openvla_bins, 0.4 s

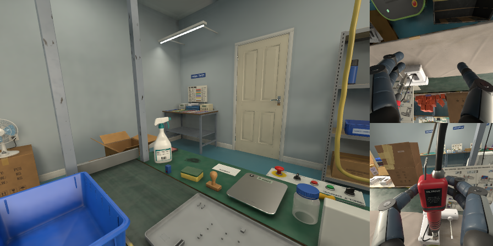R 1123 70 -242, -60 25 -76, -80 -9 60, 46, tips 0 -29 144, 12 34 147, -12 33 146. L 1380 215 -214, -20 98 4, 50 14 -85, 107, tips 0 63 145, 12 -62 147, -12 -61 147. Base. Camera 1139, -3 -98 -18

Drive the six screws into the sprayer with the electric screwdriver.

97 114 123 128 128 128 63 128 128 128 128 128 128 128 128 128 128 128 128 128 128 128 216 128 128 128 128 128 128 128 128 128 128 128 128
